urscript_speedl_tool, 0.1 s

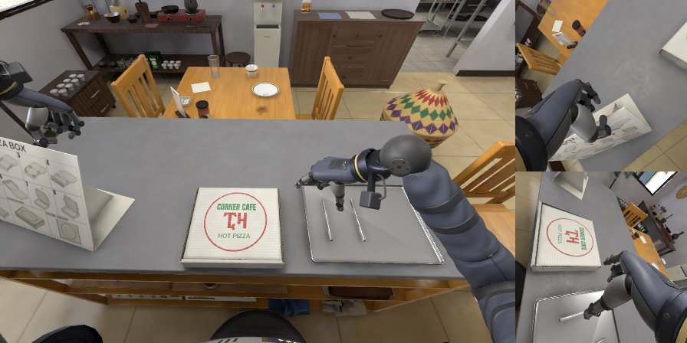R 156 452 295, 0 100 0, -83 0 56, 72, tips 15 -12 123, 15 106 123, 6 44 74, -10 40 66, -21 39 59. L -483 353 387, -10 92 -38, -23 -39 -89, 14, tips 18 -26 106, 17 -68 107, 6 -43 75, -10 -40 66, -22 -39 60. Base. Camera 640, 0 77 64, 100 0 0

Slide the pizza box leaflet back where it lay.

speedl(in_tool([0.000, 0.000, 0.000, 0.00, 0.00, 0.00]), a=5) # right
rq_move(64) # right
set_thumb([0.000, 0.000, 0.000]) # right
set_index([0.000, 0.000, 0.000]) # right
set_middle([0.000, 0.000, 0.000]) # right
set_ring([0.000, 0.000, 0.000]) # right
set_little([0.000, 0.000, 0.000]) # right
speedl(in_tool([0.002, 0.017, 0.086, 0.00, 0.00, 0.00]), a=5) # left
rq_move(229) # left
set_thumb([0.000, -0.051, 0.000]) # left
set_index([0.000, 0.050, 0.000]) # left
set_middle([0.000, 0.000, 0.000]) # left
set_ring([0.000, 0.000, 0.000]) # left
set_little([0.000, 0.000, 0.000]) # left
set_base([0.000, 0.000, 0.00])
